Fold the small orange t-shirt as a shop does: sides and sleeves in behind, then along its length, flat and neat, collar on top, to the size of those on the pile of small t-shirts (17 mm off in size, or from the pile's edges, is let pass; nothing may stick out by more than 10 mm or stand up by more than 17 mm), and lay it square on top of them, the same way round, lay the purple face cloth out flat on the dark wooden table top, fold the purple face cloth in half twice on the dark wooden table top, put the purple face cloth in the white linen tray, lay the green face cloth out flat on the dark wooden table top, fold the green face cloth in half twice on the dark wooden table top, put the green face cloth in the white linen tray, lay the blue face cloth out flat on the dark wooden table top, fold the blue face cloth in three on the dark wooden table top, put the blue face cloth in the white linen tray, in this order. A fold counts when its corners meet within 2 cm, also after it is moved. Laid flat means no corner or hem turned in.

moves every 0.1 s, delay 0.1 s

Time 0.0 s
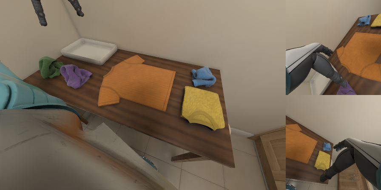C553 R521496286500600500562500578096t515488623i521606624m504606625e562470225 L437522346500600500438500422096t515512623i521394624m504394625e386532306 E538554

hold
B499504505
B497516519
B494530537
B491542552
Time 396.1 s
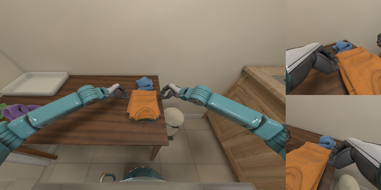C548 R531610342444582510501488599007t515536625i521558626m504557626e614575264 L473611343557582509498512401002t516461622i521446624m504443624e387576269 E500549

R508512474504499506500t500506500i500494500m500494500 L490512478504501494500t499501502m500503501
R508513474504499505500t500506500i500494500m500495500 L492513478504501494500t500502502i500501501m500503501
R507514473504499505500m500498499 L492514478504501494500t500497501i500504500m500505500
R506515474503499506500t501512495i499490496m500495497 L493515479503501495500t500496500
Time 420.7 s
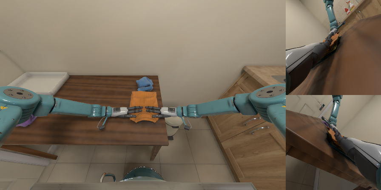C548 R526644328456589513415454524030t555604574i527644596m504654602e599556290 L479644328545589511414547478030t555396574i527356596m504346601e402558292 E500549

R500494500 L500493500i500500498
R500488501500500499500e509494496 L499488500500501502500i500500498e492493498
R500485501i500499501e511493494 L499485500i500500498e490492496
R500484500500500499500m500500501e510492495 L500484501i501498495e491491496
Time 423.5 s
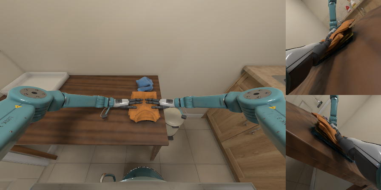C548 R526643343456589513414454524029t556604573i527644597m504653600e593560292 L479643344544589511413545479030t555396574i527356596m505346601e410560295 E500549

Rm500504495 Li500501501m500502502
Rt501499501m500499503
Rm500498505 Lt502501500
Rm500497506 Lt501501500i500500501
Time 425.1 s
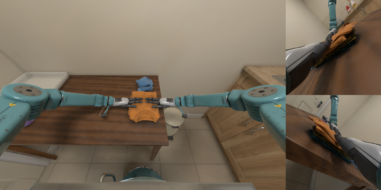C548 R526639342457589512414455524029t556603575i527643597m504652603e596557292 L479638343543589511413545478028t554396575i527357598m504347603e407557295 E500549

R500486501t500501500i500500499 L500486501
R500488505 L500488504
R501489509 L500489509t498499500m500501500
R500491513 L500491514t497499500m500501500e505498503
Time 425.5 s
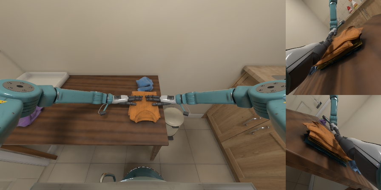C548 R526633344457589512414455524029t556604575i527643597m504653602e597553292 L479633345543589511413545478028t556396575i527357597m504350607e406553296 E500549

R500493516e492501504 L501493516t497499500m500496495
R500497517 L500497516t499500500
R500501517 L500500517t502501500
R500504517e487512504 L500505517e513513503
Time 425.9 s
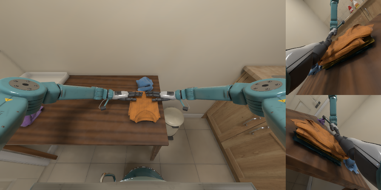C548 R526632351457589512414455524029t555604575i527643596m504653602e592554294 L479632352544589511413545478028t554396575i527357597m504350606e411554298 E500549

R500507515 L500508516m500501500
R500509511 L500510511
R500510507 L501509507m500496495
R500512504 L500512503m500494493
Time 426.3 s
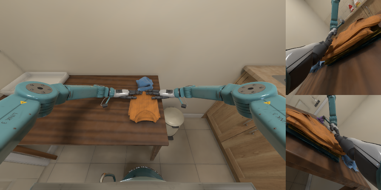C548 R527635356457589512414455524029t555604575i527643596m504653602e587559295 L479635357544589511413545478027t556396575i527357597m504352609e416559298 E500549

R500514501 L500514501
R500515501 L500516501
R500516500 L500516501m500501500
R500514500 L500514500m500500499
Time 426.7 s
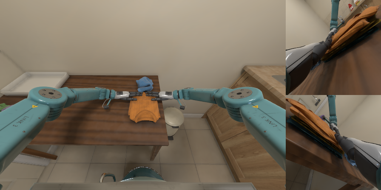C548 R527641356457589512414455524030t555604575i527644596m504653602e582565295 L479641357544589511413545478028t556396575i527357597m504349606e421565297 E500549

R500511500 L500510500m500500499
Ri500500501 L500507500m500495493
Lm500495492
Lm500498496
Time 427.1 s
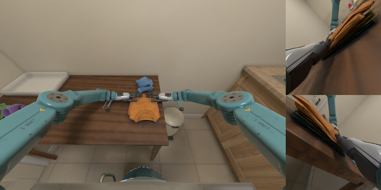C548 R527643357456589512414455524030t555604574i527645596m504654602e580567295 L479643358544589511414546478029t555396574i527357596m504348604e423568297 E500549

Ri500498502 Lm500498495
Lm500498495
Li499500501m500497493
hold
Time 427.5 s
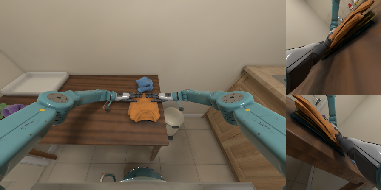C548 R527643357456589512414455524029t555604574i527644597m504654602e580567294 L479643358544589511414545478030t555396574i527356596m504345599e423568297 E500549

Lm500501501
Rt501499501 Lm500503505
Rm500499500 Lm500503506
Lm500502504
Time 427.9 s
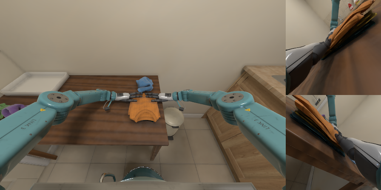C548 R527643357456589512414455524029t555604574i527644597m504653602e580567294 L479643358544589511414545478030t555396574i526356596m504346601e423568297 E500549

Rm500499500 Li500501501m500500502
hold
Ri500498501 Li500501501
Rm500499502 Lt500501501
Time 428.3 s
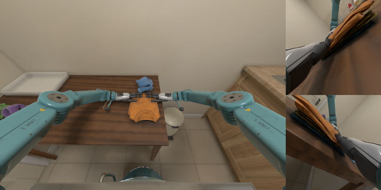C548 R527643357456589512414455524029t556604574i527643597m504653601e580567294 L479643358544589511414545478030t555396574i527356597m504346602e423568297 E500549

Lm500500499
Rm500500501
Ri500499502 Lm500501500
Lm500501501
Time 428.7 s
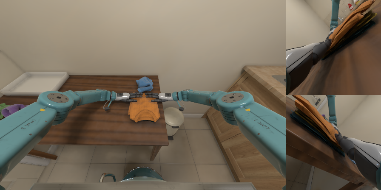C548 R527643357456589512414455524029t556604574i527643596m504653602e580567294 L479643358544589511414545478030t555396574i527357597m504346601e423568297 E500549

hold
Ri500499501 Lt499500501
Lt498500501m500501501
Lt497500501
Lt497500501
Lt496499501
Ri500500501 L499501500t498500501i501501501
R500498500 L499497500
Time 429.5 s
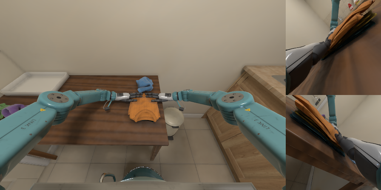C548 R527643357456589512414455524030t556604574i527644596m504653602e580567294 L479643357544589511414545478028t551395574i527357597m504347602e423568297 E500549

R500493500m499499501 L499493500t498500501
R500487501 L500488500t500500501
R500484501 L500483500m500499500
R500483500i500500499m500501499 L500482500i500500499
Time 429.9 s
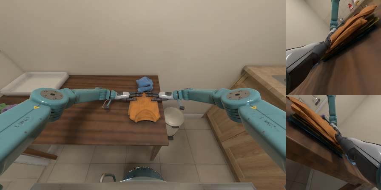C548 R526639357457589512414455524029t556603575i527643598m504653603e584563295 L479638357543589511413545478029t551395575i527357598m504347602e419563298 E500549

R500484500m501501499 L499484500501500500500t503500499i499499499
R501486499t500501499 L498487499t504501499m500500499
R503488498 L496488498m500499498
R507490496 L493489496m500500499
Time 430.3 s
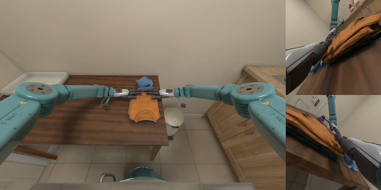C548 R527633356457589512414455524029t556604574i527643597m504653602e588557295 L479633357543589512413545478030t555396574i527356597m504346601e414558298 E500549

R511491494t501500500 L489491494t501500500m500500501
R515492491 L486492492
R516493490 L484493491
R515495491t499500500 L485495491m500501500
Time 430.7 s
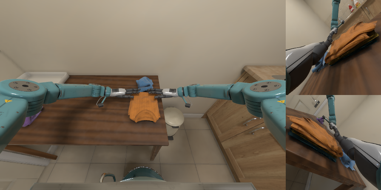C548 R533629353457589513414455524030t558603574i527643596m505653602e596553293 L473629354543589512413545478030t556396575i526356597m504346602e407553296 E500549

R511498493 L489498493
R506499497 L494499496
hold
Rt498501500
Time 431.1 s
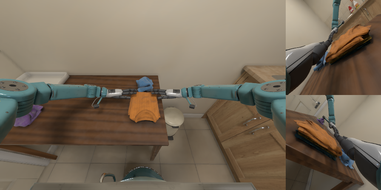C548 R535628351457589513414455524030t557603574i527643596m505653602e598552291 L470628352543589512413545478030t556396575i526356597m504347602e404552295 E500549

R500500500t500500501
Rt501500500
R502500500t500500501 L498500500
R505500499499499500500t500500499 L495500500499502501500
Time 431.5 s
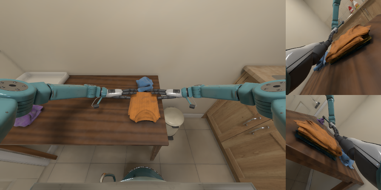C548 R536628351457589512414455524030t556604574i527643596m505653602e598552291 L470628352544589512413545478030t556396575i526356597m504347601e403552295 E500549

R509500498499498499500t501500500 L491500499499503501500
R513500498500496498500t499500500 L488501499500504502500
R515500497500495498500t499500500 L486501498500504502500
R514500497499495498500e503501498 L486500498499505502500e499501498
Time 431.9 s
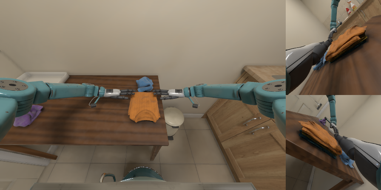C548 R541628350458590510412457520030t555604574i527643596m505653602e599552291 L465628352542590509411543483030t556396575i526356597m504347601e403552295 E500549

R514501496499496497500e503502497 L487501497499505502500e498502498
R513501495499496497500e503501497 L487501497499505503500e498502499
R512500495500495498500 L488500497499505503500
R511501495500495498500 L488501497499505502500
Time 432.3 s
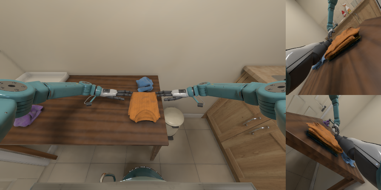C548 R546629348461592507410460516030t555604574i527643596m505653602e600552290 L460629350540592505409540488030t556396575i526356597m504347601e403552294 E500549

R511501495499495498500 L489501497500505502500
R510501495499495498500 L490502496500505503500e499503499
R509502493500495497500 L490503496500505503500
R509504492500495497500e503502498 L490505495499505503500
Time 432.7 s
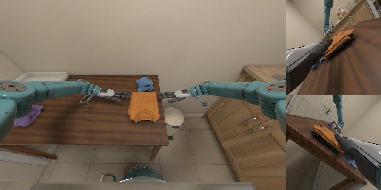C548 R550629346463593503408463509030t555604574i527643596m505653602e600552290 L455629349537593502407537495030t556396575i526356597m504347601e403553294 E500549

R509506491500494497500e503505497 L491506494499506503500
R509509491500494497500 L491507494500506503500
R507509491500494497500 L492508494500506503500
R506510490499494497500 L493510494500506503500
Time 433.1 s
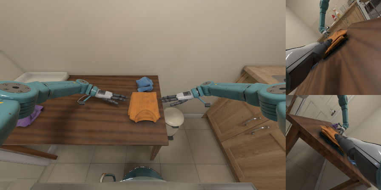C548 R554633342467595500405467500030t555604574i527643596m505653602e601553289 L451633346532595499405532503030t556396575i526356597m504347601e404555295 E500549

R504510492500494497500 L495511495500506503500
R502511493500496498500e498508499 L498511495500504502500e505510500
R499512494500497498500e498509499 L501512495500503502500e503511499
R497513495 L504513496e504510499
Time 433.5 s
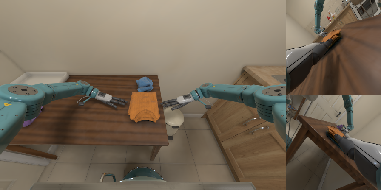C548 R555637338470595498405470495030t555604574i527643596m505653602e600555289 L450637344529596497405530509030t556396575i526356597m504347601e406557295 E500549

R494510498 L508511497
R491505499 L511505499
R487501499 L514501499
R486500500 L515500500
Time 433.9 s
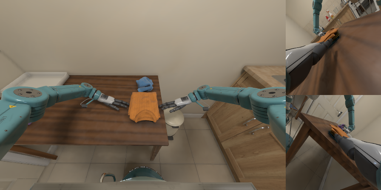C548 R552640337471596498404471494030t555604574i527643596m505653602e599557290 L454640343528596497405529510030t556396575i526356597m504347601e408560295 E500549

R490500500 L512500500
R497500500 L504500500
R504500500 L495500500
R510500500 L489500499m500500501
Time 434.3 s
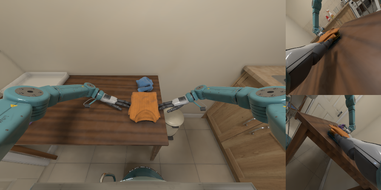C548 R550640338471596498404471494030t555604574i527643596m505653602e598557290 L456640343528596497405529510030t556396575i526356597m504347602e409560295 E500549

R511500497 L487500497
R510500492 L488500493
R508500488 L491500489
R505500487 L494500486
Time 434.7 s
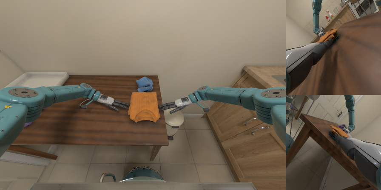C548 R554640335471596498404471494030t555604574i527643596m505653602e602556288 L451640340529596497405529510030t556396575i526356597m504347602e404559293 E500549

R502500485 L496500485
R501500483 L498500484
R500500483 L500500484
R499500484 L501499484
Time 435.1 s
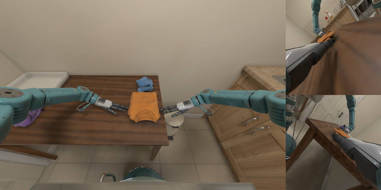C548 R554640329471596498404471494030t555604574i527643596m505653602e606555285 L450640335528596497405529510030t556396575i526356597m504347602e399556291 E500549

R499500486 L502499486
R499500490 L502500491
R497500495 L503500495
R494500499 L506500498
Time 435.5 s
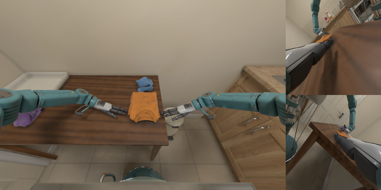C548 R553640324471596498404471494030t555604574i527643596m505653602e610553282 L451640330528596497405529510030t556396575i526356597m504347602e395554288 E500549

R490499500 L511500500
R486499500 L515500500
R486499500 L515499500
R488500501 L513499500m500500499
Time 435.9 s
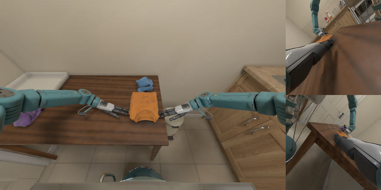C548 R549640324471596498404471494030t555604574i527643596m505653602e609553284 L456640329528596497405529510030t556396575i526356597m504347602e396554290 E500549

R492500500 L509499500
L504500500
L501500500
Lm500499500
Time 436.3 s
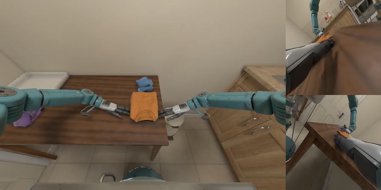C548 R547640324471596498404471494030t555604574i527643596m505653602e608553284 L458640329528596497405529510030t556396575i526356597m504347602e397554290 E500549

hold
R500500500
hold
L499500500m500500499
R505500500 L495500500
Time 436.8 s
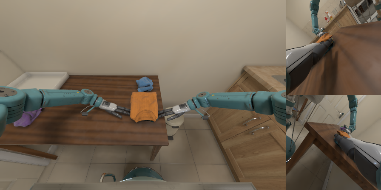C548 R547640324471596498404471494030t555604574i527643596m505653602e608553284 L459640329529596497405529510030t556396575i526356597m504346602e397554290 E500549

R510499500 L490500500m500500499
R516497501500500501500 L484498501500500499500
R519494502 L481494502m500500501e493494496
R516490504500502500500 L483490503500498500500
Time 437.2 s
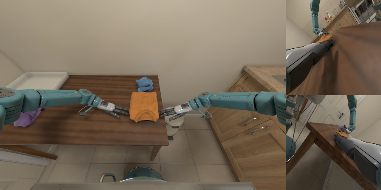C548 R551639324470595498405470494030t555604574i527643596m505653602e610553282 L454639330529596497405530510030t556396575i526356597m504346601e395554289 E500549

R510486506500504500500 L489486504500495500500
R504485507500507501500 L495485505500492499500
R501487507500510501500 L498486506500490499500m500500499
R499488508500512501500 L501487507500488499500
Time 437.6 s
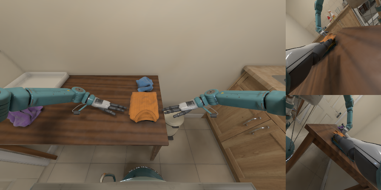C548 R555634326470595500405470499030t555604574i527643596m505653602e613550280 L450634331530595499405530504030t556396575i526356597m504346602e391550287 E500549

R499488509500513501500 L502488507501488499500m500500499
R497487510501512501500 L503488507501488499500
R496488511501512501500 L504488508500488498500m500500501
R494489512500512502500 L506489509500488498500
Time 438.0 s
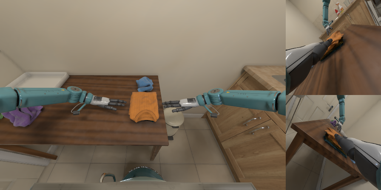C548 R554628330469595506407468518030t555604574i527643596m505653602e617546277 L451628335531595505406531486030t556396575i526356597m504346601e386546283 E500549

R493490513500512502500 L508490509500487499500
R490490514501512501500 L510490510500487499500
R488491514501512501500 L511491510501488499500m500500499
R489493512500510501500 L511493509501491499500m500499499
